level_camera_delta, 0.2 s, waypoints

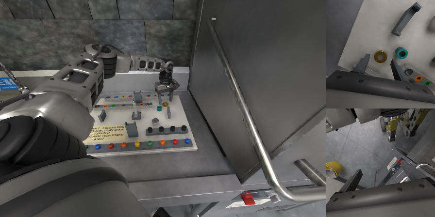R 324 121 -137, 0 100 0, -77 0 64, 110. L 14 371 549, 1 100 0, -91 1 -41, 60. Base. Head 40 38. Camera 418, 0 62 79, 100 0 0

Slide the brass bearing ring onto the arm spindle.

L500511500 B500500500 E499500
